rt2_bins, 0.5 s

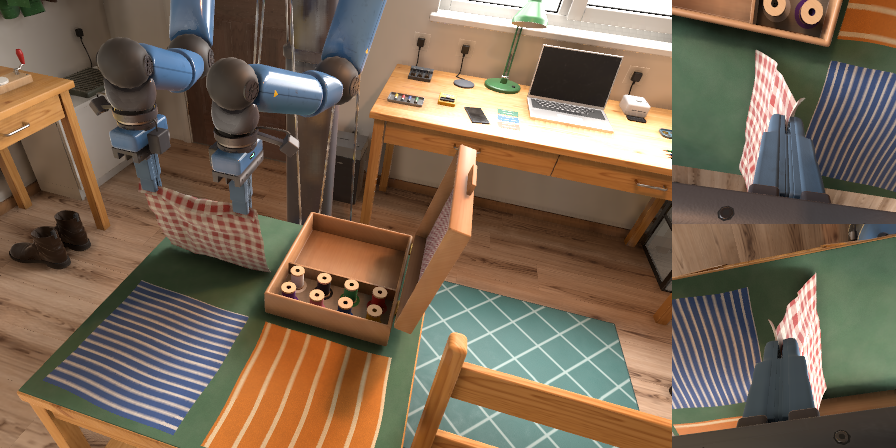R 546 -113 995, 0 0 -100, -100 -1 0, 2. L 545 72 994, -1 0 -100, 100 1 -1, 2. Base. Camera 1122 377 1465, -77 -17 -62, -28 96 8

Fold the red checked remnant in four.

0 141 128 137 128 128 128 247 141 127 137 128 128 128 247 128 128 128
